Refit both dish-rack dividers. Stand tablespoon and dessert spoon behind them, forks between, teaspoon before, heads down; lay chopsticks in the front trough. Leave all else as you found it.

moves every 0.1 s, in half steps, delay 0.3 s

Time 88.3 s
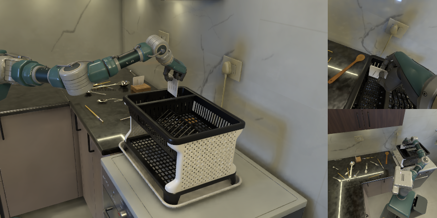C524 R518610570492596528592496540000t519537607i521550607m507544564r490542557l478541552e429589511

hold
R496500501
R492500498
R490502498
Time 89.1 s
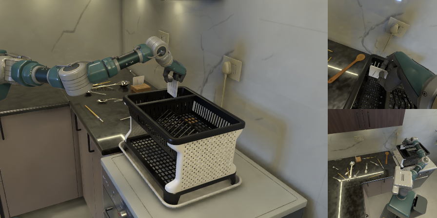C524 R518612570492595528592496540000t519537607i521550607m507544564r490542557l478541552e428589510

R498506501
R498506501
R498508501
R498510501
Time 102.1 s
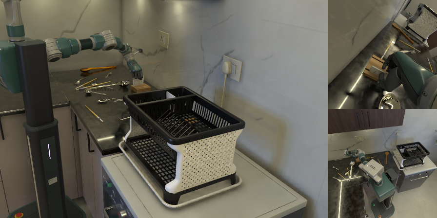C524 R468674759514599507554498416005t517531606i518559608m506544574r490540566l479539559e423596703

Rt500498500i500497500
Rt500500499i500499499m500500499r500500499l500500499
Rt500502498i500498498m500500497r500500497l501500497
Rt501505498i501497498
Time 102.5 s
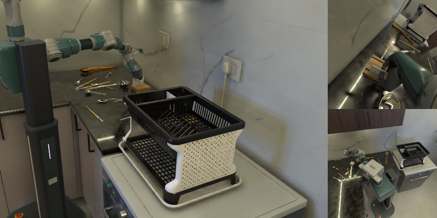C524 R468674759514599507554498416000t517535607i519554608m506544574r490540566l479539559e423596703

Rm500500497r500500497
Ri500497499m500500497r500500497l500500498
Rt500504499m500500497l500500498
Ri500498500m500500497r500500497l500500498
R499490496t500504498m500500497l500501498
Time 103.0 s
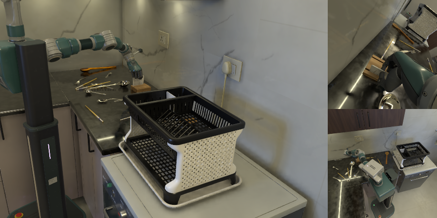C524 R468674759514599507554498416000t518535606i520551606m506544571r490540563l479539557e423596703

R499474496t500504498m500500497r500501498
R499456496t501505498i501497498m500500497l500501499
R499440496i501496498r499501499l500501499
R488434497502490500500
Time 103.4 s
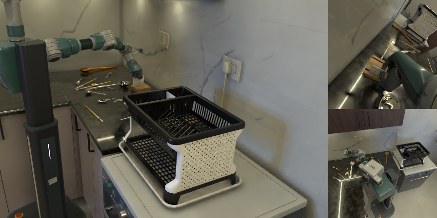C524 R468673759514599507554498416000t518536606i519551607m506544568r490540560l479539554e423596703

R475432500500470500500t500503499r499501499l500501499
R463434501500454498500e528466453
R456444503500444498500
R453452505500440498500
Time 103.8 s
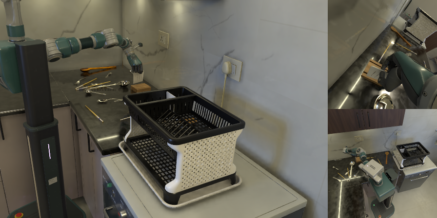C524 R467662759514599508556499417000t518537606i520551608m506544565r490541558l478541553e427591698

R453454505499438498500
R453456505501440496500
R453456505501440496500
R453454505500438498500
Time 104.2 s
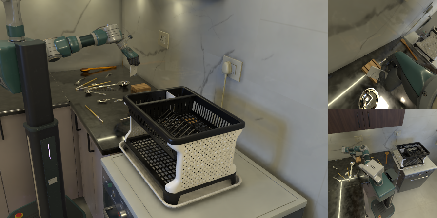C524 R459650760511599513584498445000t517537606i520551608m506544565r489542558l478541552e433583687

R453454505502438499500
R453454505502440499500
R453454505502440499500
R453454507502440499500t501503499i501496497
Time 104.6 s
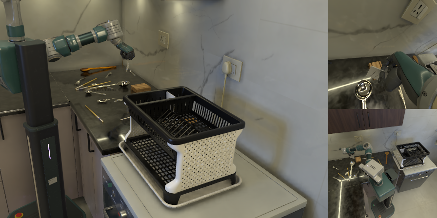C524 R449640762507598517599495488000t517537606i520551608m506544565r489542558l478541552e436575676

R453454507502440499500
R455454505502440499500
R455454507504438499500
R453454507504438499500
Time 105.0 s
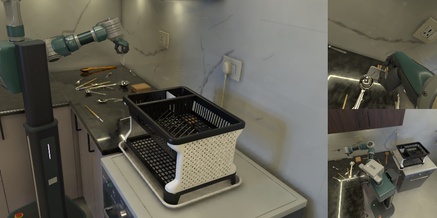C524 R439630764500598519594494532000t517537606i520551608m506544565r489542558l478541552e438572665

R453454507502440499500
R455454507502440499500
R455456507504438501500e511534497
R455454507504438501500e510540509
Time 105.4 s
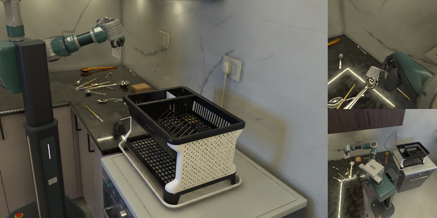C524 R429621765491598519570492571000t518537606i521551607m506544565r489542558l478541552e440572657

R452456509504438499500e508542525
R452456509502438499500
R452454509502438500500
R457460506502446500500
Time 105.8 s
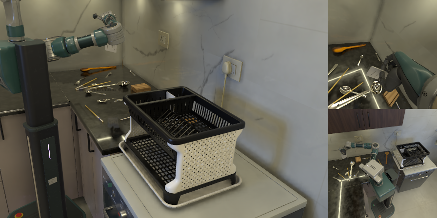C524 R419611767483597515532491594000t518537606i521551607m506544565r489542558l478541552e441578656

R464468505504456501500
R475478502502470500500
hold
hold
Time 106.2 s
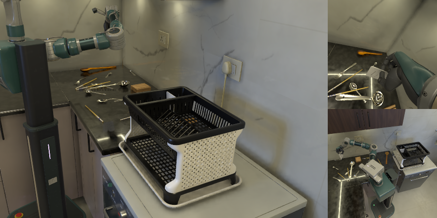C524 R410602768478597508489489599000t518537606i521551607m506544565r489542558l478541552e442585664

R499500498500500500500
hold
hold
hold
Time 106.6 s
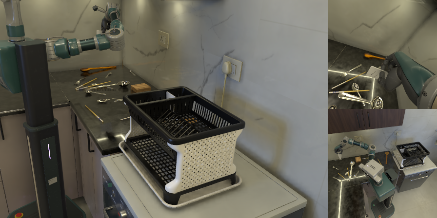C524 R406599769476597506476488596000t518537606i521551607m506544565r489542558l478541552e441586668

hold
R496500501
hold
hold
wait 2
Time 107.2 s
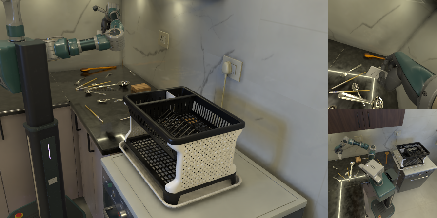C524 R406599769476597506476488596000t518537606i521551607m506544565r489542558l478541552e441587668

B500500497
B500501490
B499502481
B499503474
B499503467
B499503460
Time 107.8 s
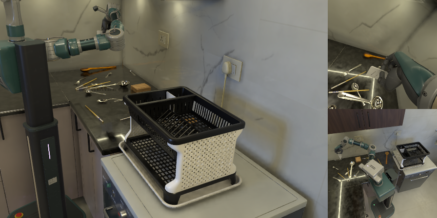C524 R408600768476597506477488597000t518537606i521551607m506544565r489542558l478541552e442587667

B498504453
B498505447
B498506442
B498506437
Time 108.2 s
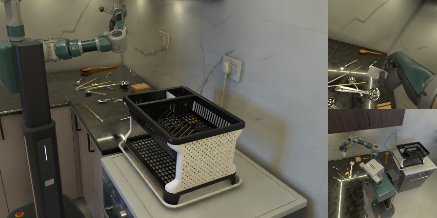C524 R423599760477597508487488598000t518537606i521551607m506544565r489542558l478541552e446587656

B497506432
B497506427
B498507424
B498508421
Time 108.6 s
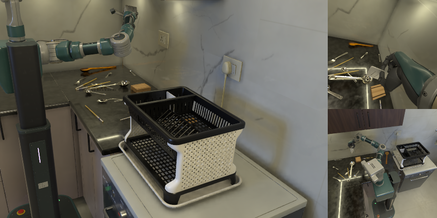C524 R447599741479597512504488599000t518537606i521551607m506544565r489542558l478541552e452587635

B497508418
B497508417
B497508416
B498508415
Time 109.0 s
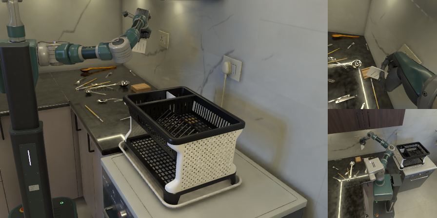C524 R473600712482597517526488596000t518537606i521551607m506544565r489542558l478541552e455587606

B498508415
B498508417
B497507419
B497507421
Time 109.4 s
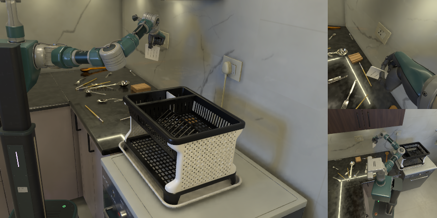C524 R494599672487597521549488586000t518537606i521551607m506544565r489542558l478541552e449587575

B497507424
B498507428
B498506432
B498506436
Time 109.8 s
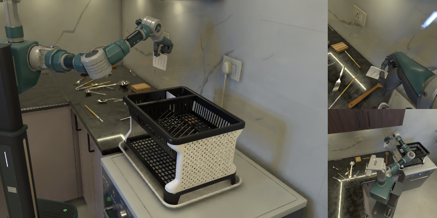C524 R504599630492597523569488572000t518537606i521551607m506544565r489542558l478541552e437587546

B498506441
B498505448
B498504454
B499503461
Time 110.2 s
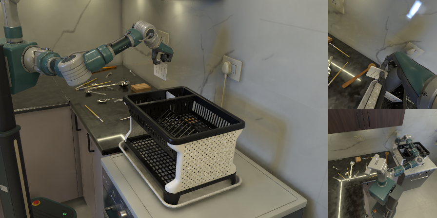C524 R504599593497597524582488556000t518537606i521551607m506544565r489542558l478541552e421587525

B499503467
B499502474
B499502482
B500501490
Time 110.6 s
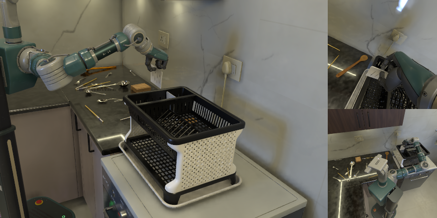C524 R499599568501597525589488544000t518537606i521551607m506544565r489542558l478541552e408587513

hold
hold
hold
hold
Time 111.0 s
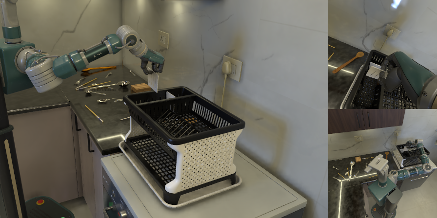C524 R497599558502597525592488538000t518537606i521551607m506544565r489542558l478541552e402587509

hold
R498512501
R500526502498500500500
R500532502
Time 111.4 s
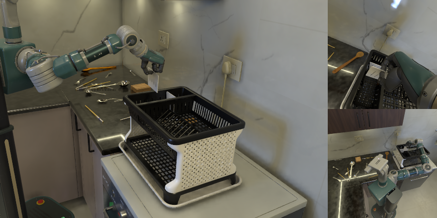C524 R497600559502597524592488538000t518537606i521551607m506544565r489542558l478541552e403587509

R499528504
R500516502
hold
R498500501
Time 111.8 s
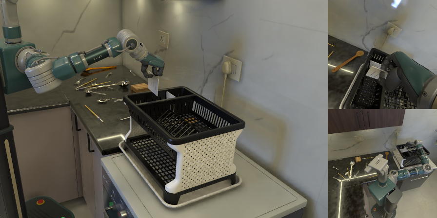C524 R497604559502597524592489539000t518537606i521551607m506544565r489542558l478541552e402588508

hold
hold
hold
R497500503496502501500
R497502503490506500500
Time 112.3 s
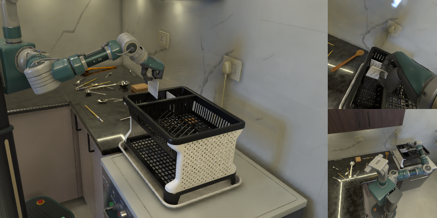C524 R497606558502597524592488538000t518537606i521551607m506544565r489542558l478541552e401588508

R497504503487506501500
R497502503489506501500
R497502503
hold
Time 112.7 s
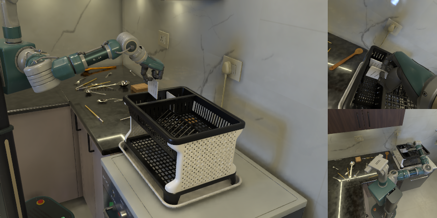C524 R497607558503598519593490537000t518537606i521551607m506544565r489542558l478541552e401587508

hold
hold
hold
hold
R498500500
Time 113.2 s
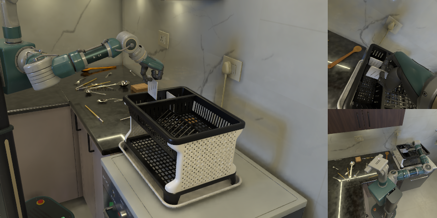C524 R497607558503599516593492535000t518537606i521551607m506544565r489542558l478541552e401585508

R498504500
R500506502
R500506502
R500504502
R499504504
hold
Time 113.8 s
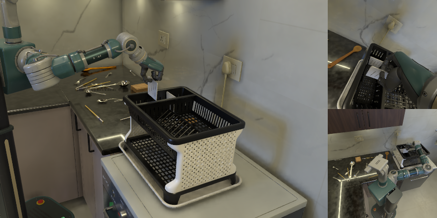C524 R497608558503599516593492535000t518537606i521551607m506544565r489542558l478541552e401585508

R499502504
hold
R498502501
R494502500
